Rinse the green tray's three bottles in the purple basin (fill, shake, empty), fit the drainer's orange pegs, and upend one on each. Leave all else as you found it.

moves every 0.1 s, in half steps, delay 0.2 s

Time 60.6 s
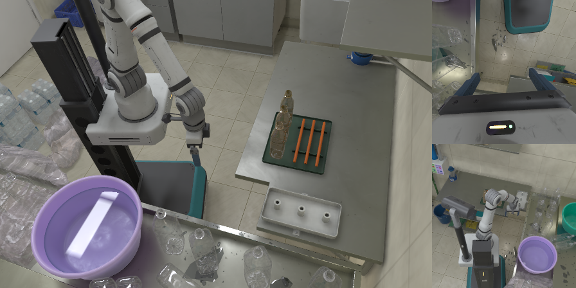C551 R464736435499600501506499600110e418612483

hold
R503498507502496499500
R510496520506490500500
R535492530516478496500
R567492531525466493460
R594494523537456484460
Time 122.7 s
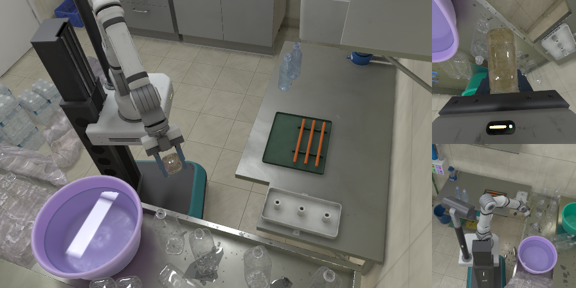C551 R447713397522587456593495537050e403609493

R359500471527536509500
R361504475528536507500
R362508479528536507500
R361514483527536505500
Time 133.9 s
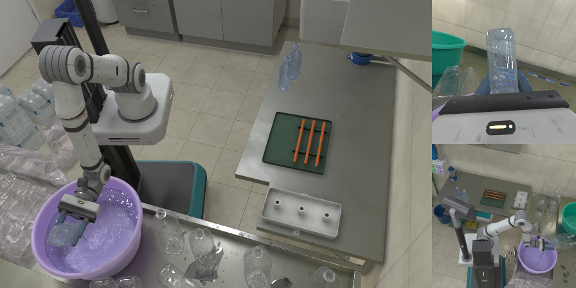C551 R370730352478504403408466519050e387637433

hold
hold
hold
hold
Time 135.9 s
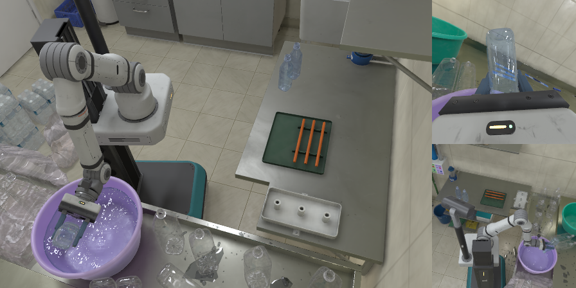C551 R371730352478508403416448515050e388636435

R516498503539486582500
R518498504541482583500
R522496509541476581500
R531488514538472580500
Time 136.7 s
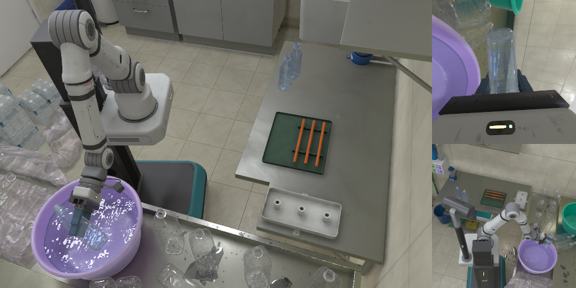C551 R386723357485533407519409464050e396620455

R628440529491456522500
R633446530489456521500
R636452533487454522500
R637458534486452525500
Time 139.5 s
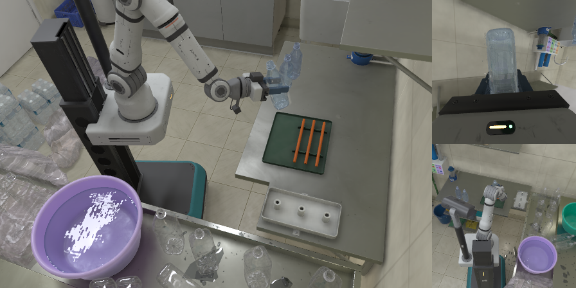C551 R539704481590526534460520590050e433616486

R517560630502470510500
R511566628504472511500
R509574621505474513500
R506584613506476515500
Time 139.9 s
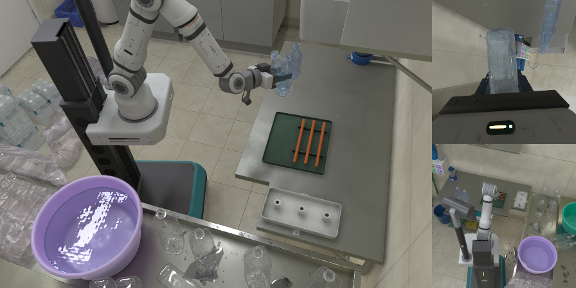C551 R543716508579531553440517578050e445621490

R503594606504478516500
R500602596504480516500
R500608579502484516500
R503608559502488516500
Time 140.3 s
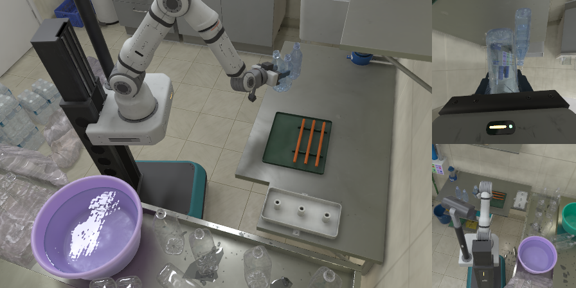C551 R544733528567537565428509569050e457628495

R502588535500494513500
R503566518501496508500
R500544506
R501532502
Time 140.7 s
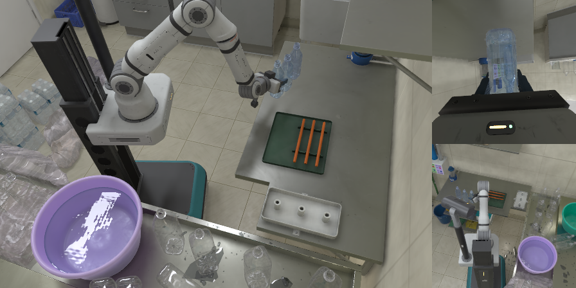C551 R544755540557543570422500563050e474644500

R500524500
R498520501498500501516
hold
R500504500
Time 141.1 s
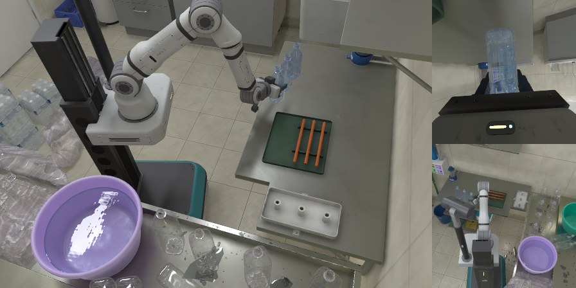C551 R544760540557543570422500563050e477648500

hold
hold
hold
hold
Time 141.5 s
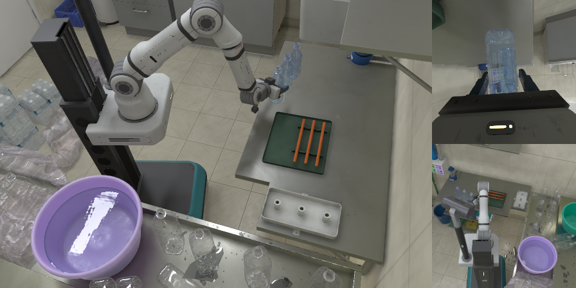C551 R545762540557544570422500563066e478649500

R493486494
R486472484
R476450470
R471434462
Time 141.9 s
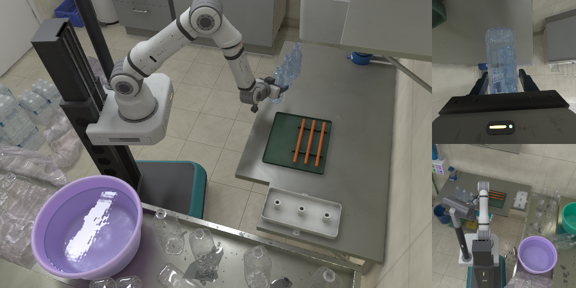C551 R543759539556544570422500563066e476646499

R468426459501504502500
R469422456499510503500
R469412450496526506500
R466404442493546511500
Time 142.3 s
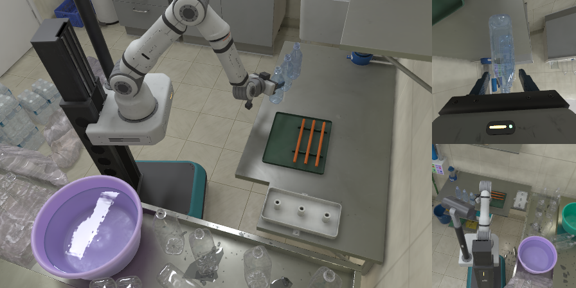C551 R538746531558544569424500565066e467637496

R464406426494564517500
R468416409499576522460
R481436398507580525460
R495458395514582527460
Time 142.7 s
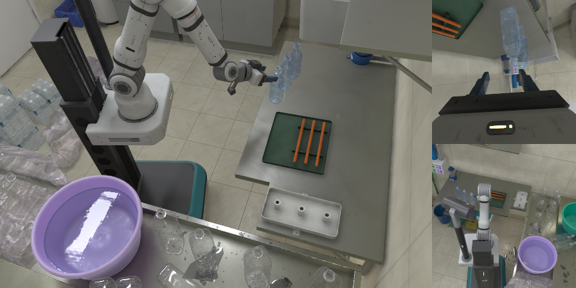C551 R530724514576554537459496591064e434615499

R515484396521580528468
R530502403526578529500
R541520414533574531500
R546534428538572533500
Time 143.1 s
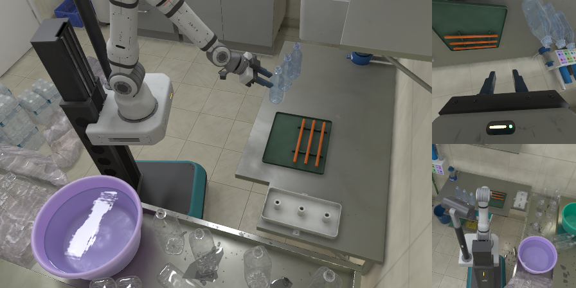C551 R531719495576565504510482598032e423612500

R551542436542570533500
R551548447544566533500
R548554457548564531500
R547562465550562531500
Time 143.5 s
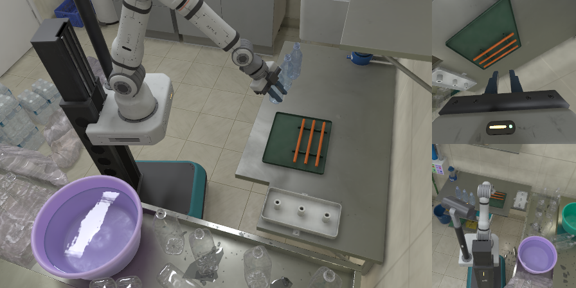C551 R541728480553585491567465565023e440618496

R547568476554558529500
R545574483558556530500
R541580489561552531500
R537586495561548531500
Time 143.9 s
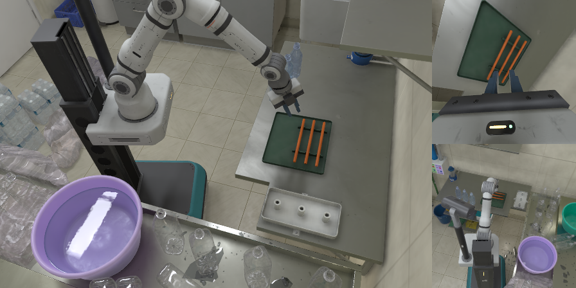C551 R550740475533594504592467521023e455627490

R528588500555540528500
R519582506550532524500
R509562507537522518500
R502540506523514511500
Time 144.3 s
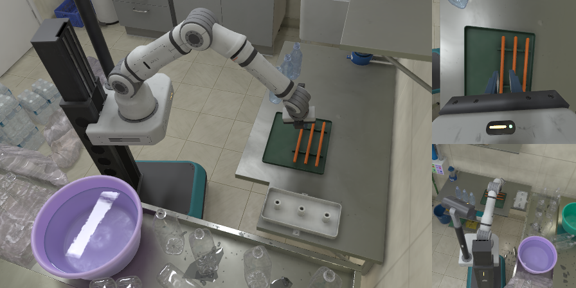C551 R557758474518592536597489479023e473647478

R499518503510506505500
R498506501
hold
hold
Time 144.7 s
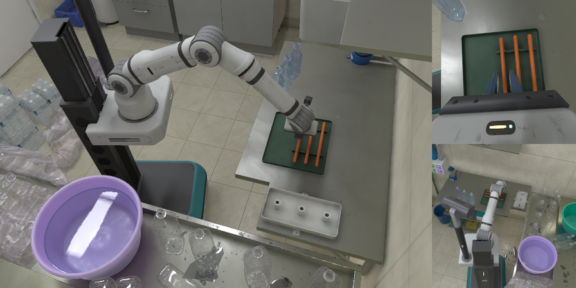C551 R558766475515587548595500470023e479659473

R501506504
R502516510
R504528516
R504532518
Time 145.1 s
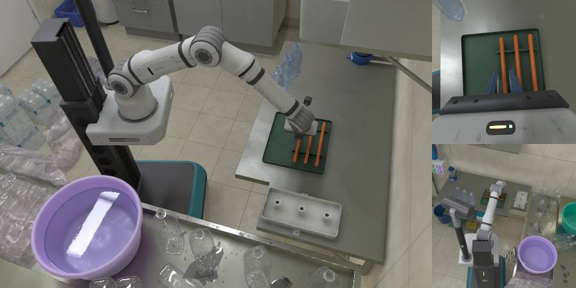C551 R558767476515587548595500470023e480659473

R504532518
R504530516
R503526514
R502520512500500500477
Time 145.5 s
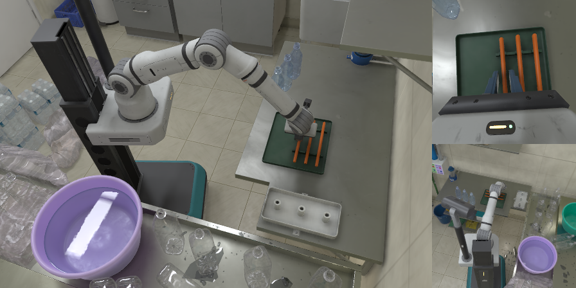C551 R559774480515587548595500470023e482663474

hold
R501502502
hold
R500500500
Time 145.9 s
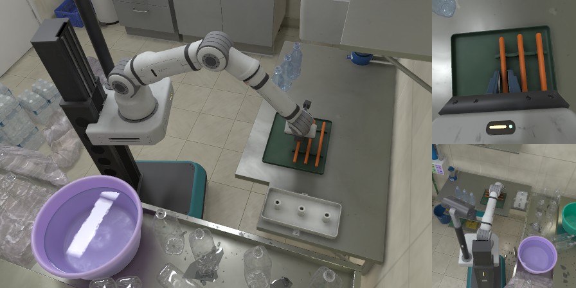C551 R559777481515587548595500470010e483665475

hold
hold
hold
R500486500
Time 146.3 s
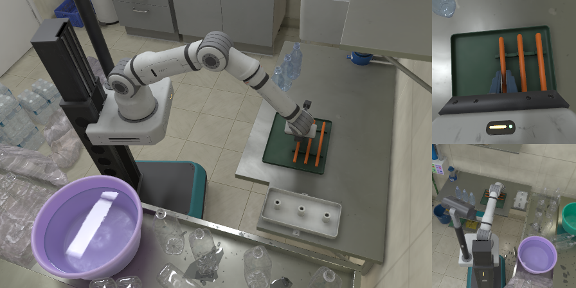C551 R559777481515587548595500470009e483665475

R499466498
R502438495
R507418485499500496500
R521406458483494483500
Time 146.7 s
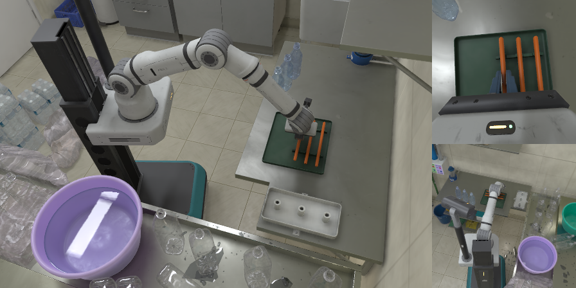C551 R560770481515587548595500470009e481661475

R534402430467486469500
R541412410452478458500
R543428399443472455500
R539442394435468458500
